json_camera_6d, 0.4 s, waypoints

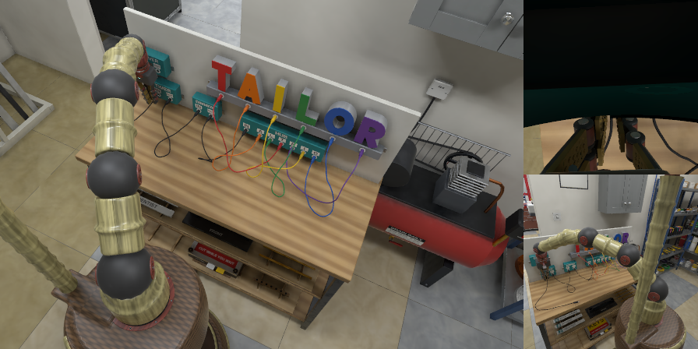R -443 -308 1503, -2 45 89, 91 38 -17, 11. Base. Camera 1164, 9 -57 -82
{"arm": {"position": [-0.443, -0.308, 1.503], "rotation": [0.419, -0.805, 0.419, 0.908, 0.383, -0.172], "gripper": 0.011}, "base": [0.000, 0.000, 0.000]}

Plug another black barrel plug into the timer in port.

{"arm": {"position": [-0.440, -0.316, 1.505], "rotation": [0.417, -0.822, 0.387, 0.909, 0.380, -0.174], "gripper": 0.000}, "base": [0.000, 0.000, 0.000]}
